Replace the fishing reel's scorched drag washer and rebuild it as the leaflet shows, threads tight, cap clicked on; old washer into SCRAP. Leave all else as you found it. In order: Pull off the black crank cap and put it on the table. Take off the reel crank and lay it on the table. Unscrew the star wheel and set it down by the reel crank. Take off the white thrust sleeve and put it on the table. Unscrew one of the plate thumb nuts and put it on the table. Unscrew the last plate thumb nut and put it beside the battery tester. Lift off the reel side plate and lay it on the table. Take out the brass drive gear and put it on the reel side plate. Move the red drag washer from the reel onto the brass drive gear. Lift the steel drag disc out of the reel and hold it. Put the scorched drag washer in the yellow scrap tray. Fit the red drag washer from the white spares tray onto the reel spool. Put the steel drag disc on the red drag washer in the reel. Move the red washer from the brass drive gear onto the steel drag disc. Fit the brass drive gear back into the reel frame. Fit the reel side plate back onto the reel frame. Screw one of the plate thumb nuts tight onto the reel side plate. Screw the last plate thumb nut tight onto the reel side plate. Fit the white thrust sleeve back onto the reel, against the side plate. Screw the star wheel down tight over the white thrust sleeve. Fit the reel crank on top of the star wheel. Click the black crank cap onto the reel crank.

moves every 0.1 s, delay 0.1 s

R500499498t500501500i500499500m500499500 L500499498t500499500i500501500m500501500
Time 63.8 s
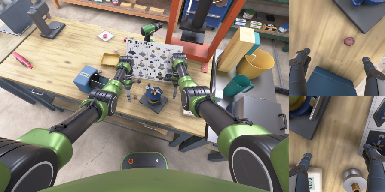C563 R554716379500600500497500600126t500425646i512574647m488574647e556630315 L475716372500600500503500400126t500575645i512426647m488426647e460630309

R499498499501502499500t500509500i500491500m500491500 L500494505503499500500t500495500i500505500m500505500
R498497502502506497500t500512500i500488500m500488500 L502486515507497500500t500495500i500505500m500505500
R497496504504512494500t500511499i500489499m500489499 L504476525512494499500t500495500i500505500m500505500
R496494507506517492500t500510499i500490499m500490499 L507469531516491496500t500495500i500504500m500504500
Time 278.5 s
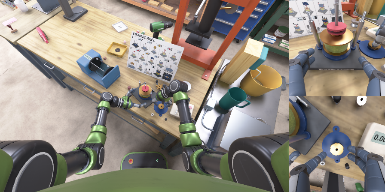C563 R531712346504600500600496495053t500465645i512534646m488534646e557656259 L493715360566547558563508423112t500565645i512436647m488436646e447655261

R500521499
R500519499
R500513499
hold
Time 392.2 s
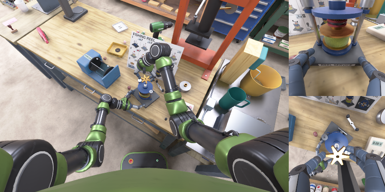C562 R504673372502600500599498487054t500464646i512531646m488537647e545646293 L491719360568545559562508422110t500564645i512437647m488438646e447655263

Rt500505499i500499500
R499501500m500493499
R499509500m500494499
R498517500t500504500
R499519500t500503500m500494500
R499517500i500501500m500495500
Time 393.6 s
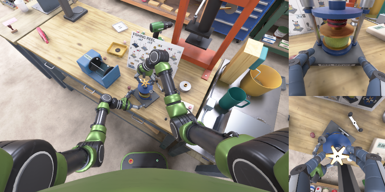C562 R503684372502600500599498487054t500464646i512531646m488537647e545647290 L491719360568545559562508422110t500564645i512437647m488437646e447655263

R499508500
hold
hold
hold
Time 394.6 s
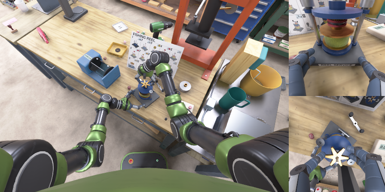C562 R505687375501600500599499487058t500461646i512532646m488539647e547646292 L491719360568545559562508422110t500564645i512437647m488438646e447655264

R516501498t500496500i500509501
R514501498t500499499i500508500m500501499
R516501504t500504499m500499500
R521501507t500508500m500499500
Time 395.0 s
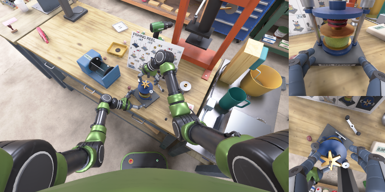C562 R510687375499600500599501487077t500448645i512541647m488543646e548647291 L491719360568545559563508422110t500564645i512437647m488438646e447655263

R531501501t500512500i500501500
R537501488t500514500
R532501470t500515500
R518501456t500511499
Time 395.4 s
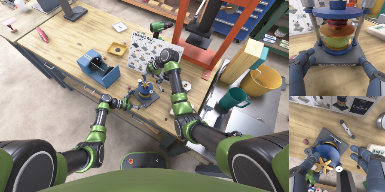C563 R519687375500600500599500486069t500456645i512542646m488542647e552648287 L491718359567545559563508422110t500565645i512437647m488439646e447655262

R497500456t500507500
R477501463t500503500
R462501481
R455501499t500497500
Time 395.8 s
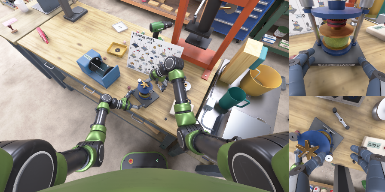C562 R519687364500600500599500487061t500464645i512542646m488542647e552652280 L491719360568545558562508422109t500563645i512437647m488437646e446655264

R461501520t500495501
R474500535t500494501
R495500543t500493501
R514499542t500494500
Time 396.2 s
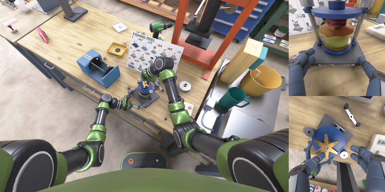C562 R507687368500600500599500487065t500461646i512542646m488542647e547649287 L491719360568545559562508422109t500563645i512437647m488437646e447655264

R533500528t500495500
R543500510
R542500488
R532500470t500501500
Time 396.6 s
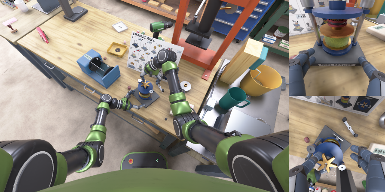C562 R516687376500600500599500487072t500453646i512542646m488542647e551647290 L491719360568545559562508422110t500564645i512437647m488438646e447655263

R513500459t500503500
R493501456
R473501466t500503499
R460501481
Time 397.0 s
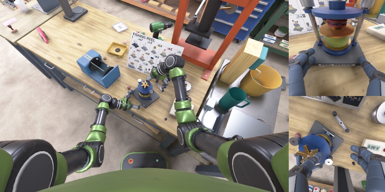C562 R521687367500600500599500487070t500456646i512542646m488542647e552651282 L491719360568545559562508422110t500564645i512437647m488437646e446655263

R456500504t500501500
R462501523t500499500
R480500536
R498500540t500497500
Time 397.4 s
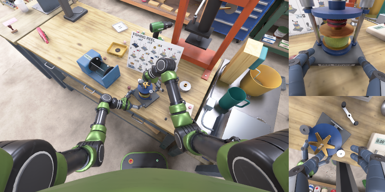C562 R508687366500600500599500487066t500459645i512542646m488542647e548650285 L491719360568545559562508422110t500563645i512437647m488437646e447655264

R507500530
R507500518t500498501
hold
hold
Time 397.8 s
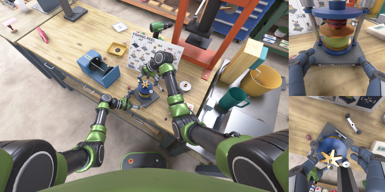C562 R509688374500600500599500487070t500455645i512542646m488542647e548647291 L491719360568545559562508422110t500564645i512437647m488438646e447655263

hold
Rt500501500
hold
R501500499t500502500
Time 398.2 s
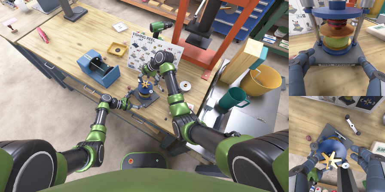C562 R509687375500600500599500487070t500455646i512542646m488542647e548647291 L491719360568545559562508422110t500564645i512437647m488438646e447655264

R502500497500499500500
R504500499
R505500502t500503499
R511500508500499500500
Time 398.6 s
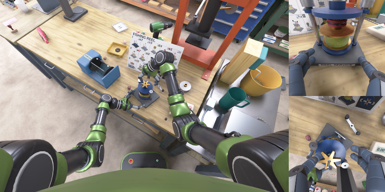C562 R510687374500600500599500488070t500455646i512542646m488542647e548647290 L491719360568545559562508422110t500564645i512437647m488438646e447655263

R517500511500498500500
R529500506500498500500
R536500495500497500500t500502500
R532501477500497500500
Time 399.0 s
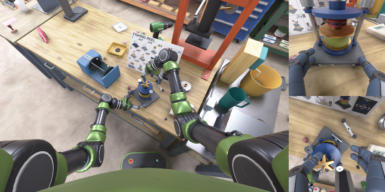C562 R517687377500600500600500490069t500457645i512542646m488542647e550647292 L491719360568545559562508422110t500564645i512437647m488438646e447655263

R520501463500496500500
R499501458500496500500
R478500462500496500500
R462500480499496500500
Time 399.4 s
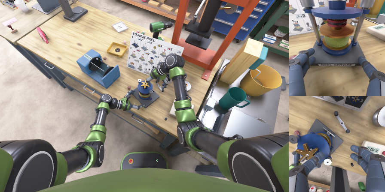C562 R519688366499600501600501494066t500459645i512542646m488542647e552651282 L491719360568545559562508422110t500563645i512437647m488437646e446655263

R455501499499496499500t500499501
R461501522499496500500
R473501538500496500500t500497501
R495500545500496500500t500497500
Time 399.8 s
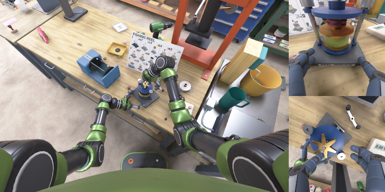C562 R509688367500600500600500498066t500459646i512542646m488542647e549650284 L491719360568545559562508422109t500563645i512437647m488437646e447655264

R516499543500496500500t500497500
R535499528500497500500
R544500509501497500500
R539500486501497500500
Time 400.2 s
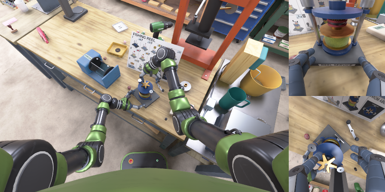C563 R515688378500600499600500503071t500455646i512542646m488542647e549644295 L491719360568545559562508422110t500564645i512437647m488438646e447655263

R528500472500496500500
R522500477500497500500t500502499
R519500489
R514500487t500502499
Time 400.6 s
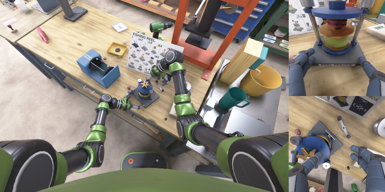C562 R522688373500600500600500506069t500456645i512542646m488542647e552648290 L491719360568545559562508422110t500564645i512437647m488437646e446655263

R506501475t500501500
R488501464
R471501462
R455500474
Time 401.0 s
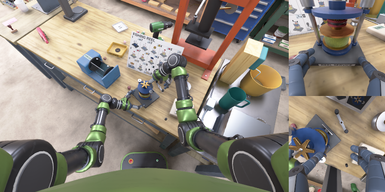C562 R522688364500600500600500506068t500457645i512542646m488542647e553651282 L491719360568545559562508422110t500564645i512437647m488437646e446655263

R447500491
R451499515500500498500
R460499532500500497500
R474499532500500497500
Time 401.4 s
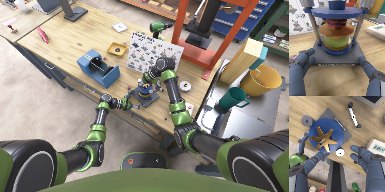C562 R507688365502600500600498506068t500457645i512542646m488542647e548650285 L491719360568545559562508422110t500563645i512437647m488437646e447655264

hold
hold
hold
hold
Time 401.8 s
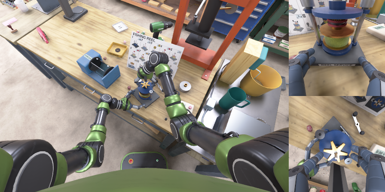C562 R504688369503600500600497506068t500457645i512542646m488542647e545647290 L491719360568545559562508422110t500564645i512437647m488438646e447655263

hold
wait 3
R499500500500501500500t500509500i500491500m500492500
R499501500500502500500t500512500i500488500m500488500
Rt500512500i500488500m500488500
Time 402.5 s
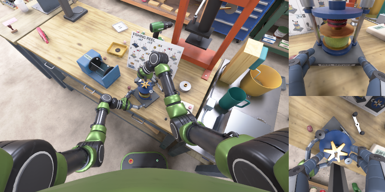C562 R504688370503600500600497505055t500464645i512536647m488536647e545647290 L491719360568545559562508422110t500564645i512437647m488437646e447655263

Rt500512500i500488500m500488500
R499500500500501500500t500512500i500488500m500496500
R499500500t500502500i500499500m500499500
Rt500510496i500494498m500490497
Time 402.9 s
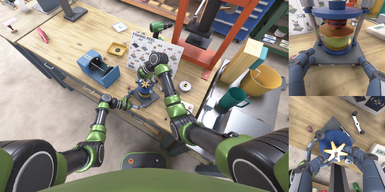C562 R504688370503600500600497504036t500474646i512524647m488531647e545647290 L491719360568545559562508422110t500564645i512437647m488437646e447655264

Rt500521491i500486495m500479494
Rt500529486i500479492m500472491
R500499501500503500500m500478493
R501499501500515500500t500528487i500476491m500484495
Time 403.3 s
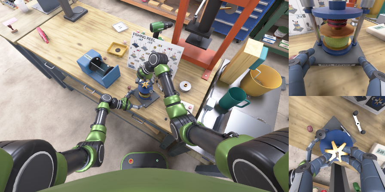C562 R504688369504600500600497503022t500480643i512521645m488516643e546647290 L491718360568545559562508422110t500564645i512437647m488438646e447655263

R500499501500528500500
R500499501500534500500i500476491
R500499501500533500500t500528487i500476491m500484494
R500499501501523501500
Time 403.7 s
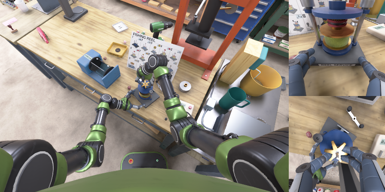C562 R503688369504600499598496478021t500480643i512521645m488516644e546648287 L491719360568545559562508422110t500564645i512437647m488438646e447655263

hold
R501499500501506500500
R501499500500503500500i500476490m500483493
hold
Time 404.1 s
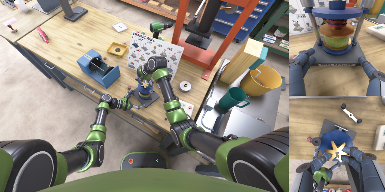C562 R503688369503600499593497464021t500480643i512521645m488516644e546649285 L491719360568545559562508422110t500564645i512437647m488438646e447655263

hold
R501499500500509500500
R501499500500515500500
R500499500500515500500
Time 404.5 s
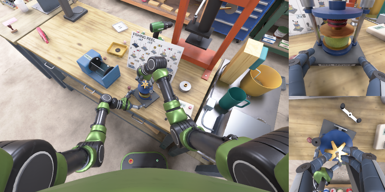C562 R503688369503600498592496460021t500480643i512520645m488516644e546649284 L491719360568545559562508422110t500564645i512437647m488438646e447655263

hold
R501499500
hold
hold
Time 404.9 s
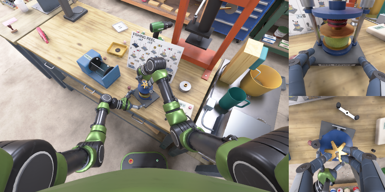C562 R503688369503600498587496451021t500480643i512520645m488516644e546650283 L491719360568545559562508422110t500564645i512437647m488438646e447655263

R501499500501509500500
R500499500500516500500
R500499500500515500500t500528487m500482492
hold
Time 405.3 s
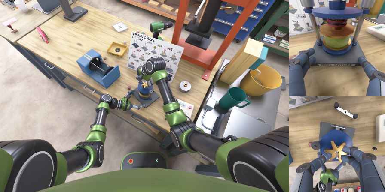C562 R503688369503600498583496444021t500480643i512520645m488516644e546650282 L491719360568545559562508422110t500564645i512437647m488438646e447655263

R501499500
hold
hold
R501499500500500500500t500522491i500482493m500486494
R501499500500498500500t500508498i500494499m500495499
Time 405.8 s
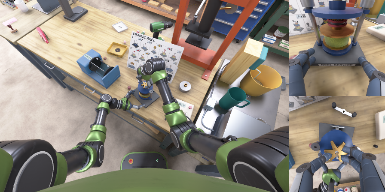C562 R503688369503600497581496441021t500480644i512520645m488516644e546650282 L491719360568545559562508422110t500564645i512437647m488438646e447655263

R501499500500495500500t500499500i500501500m500501500
R501499500500494500500t500498500i500502500m500502500
R501499500500493500500t500498500i500503500m500503500
R501498500500494500500t500497500i500504500m500504500
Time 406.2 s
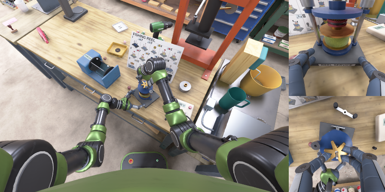C562 R503688370503600498584496446026t500477644i512522646m488517644e546650283 L491719360568545559562508422110t500564645i512437647m488438646e447655263

R501491500t500486500i500514500m500518501
R501485500t500474500i500523500m500532502
R505481503500501500500t500470501i500527501m500544500
R510484506500503501500t500472501i500527501m500542498
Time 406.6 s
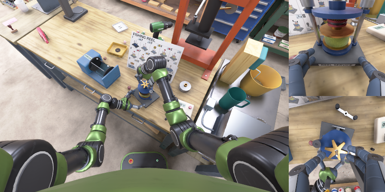C562 R503684370503600498586496450075t500453645i512544647m488546646e546650284 L491719360568545559562508422110t500564645i512437647m488438646e447655264

R521498513501508501500t500477500i500525500m500524499
R532515520501513501500t500486500m500510501
R541531526501518500500m500501502
R546540529501520500500
